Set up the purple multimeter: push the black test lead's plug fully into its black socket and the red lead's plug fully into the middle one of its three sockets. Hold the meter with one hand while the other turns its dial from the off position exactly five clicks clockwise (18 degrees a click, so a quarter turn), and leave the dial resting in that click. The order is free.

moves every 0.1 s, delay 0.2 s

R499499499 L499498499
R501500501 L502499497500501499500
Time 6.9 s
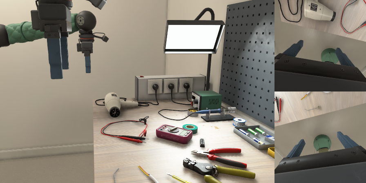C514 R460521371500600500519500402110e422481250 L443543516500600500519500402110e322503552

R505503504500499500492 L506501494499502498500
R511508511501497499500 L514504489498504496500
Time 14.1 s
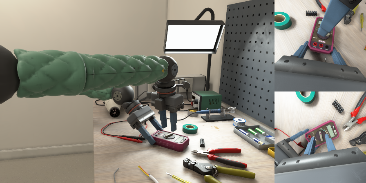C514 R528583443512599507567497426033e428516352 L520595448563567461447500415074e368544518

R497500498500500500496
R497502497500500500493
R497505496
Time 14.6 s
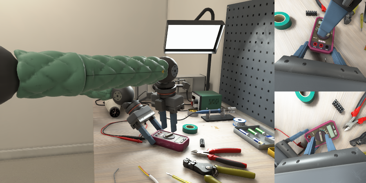C514 R528584443512599507567497426028e428517353 L520595448563567460447500415074e369544518

R497507496
R496504498
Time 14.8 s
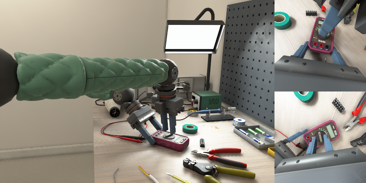C514 R528586443512599507567498426024e428518352 L520595448563567460447500415074e369544518

R496501498
hold
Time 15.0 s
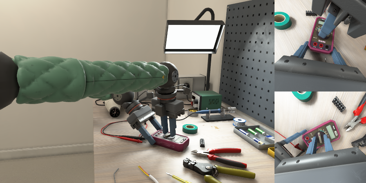C514 R528588442511599508567498426024e428519352 L520595448563567460447500415074e368544518

R497498497500500500476
hold
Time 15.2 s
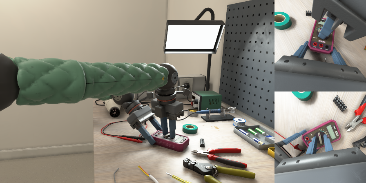C514 R528589443511599508567498426024e428520352 L520595448563567460447500415074e368544518

hold
hold
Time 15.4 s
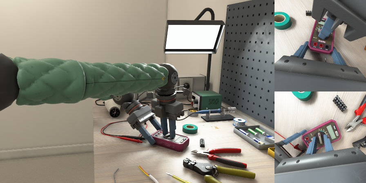C514 R528589443511599507567498426024e427520353 L520595448563567460447500415074e369544518

hold
hold
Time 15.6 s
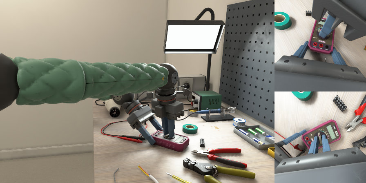C514 R528589443511599507567498426008e427520353 L520595448563567460447500415074e369544518

R497498497500501499500
R497498497500504500500
R497498497501508500500
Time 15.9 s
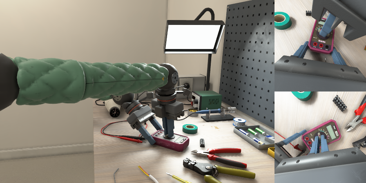C514 R528589443511599507567498425008e427520353 L520595448563567460447500415074e368544518

R496498497502515501500 L499499499
R497498497503523501500e491503526
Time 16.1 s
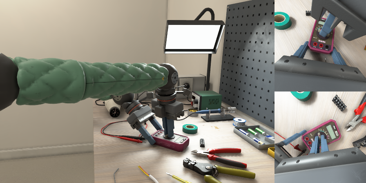C514 R528589443511599507565498424008e427520353 L520595448563567460447500415074e368544518

R497498498504529502500 L499499499
R497498498504532502500
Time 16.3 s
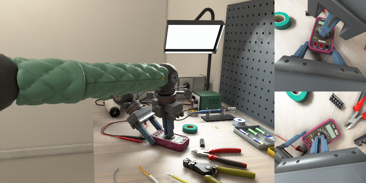C514 R528589442511599507556499417008e427520353 L520595448563567460446500416074e369544518

R497498498505534502500
R497498498505534502500
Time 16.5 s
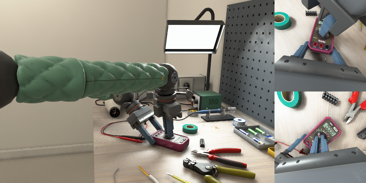C514 R528589442512599507537502407008e427519353 L520595448563567460446500416074e369544518

R497498498505533503500
R497498498506534503500
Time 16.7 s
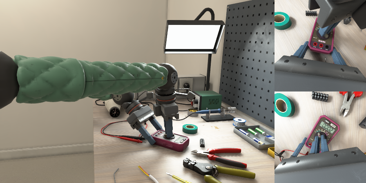C514 R528589442512599506512505401008e427519353 L520595448563567460446500416074e369544518

R496498498506534502500e492504520
R497498497505533502500e491503523
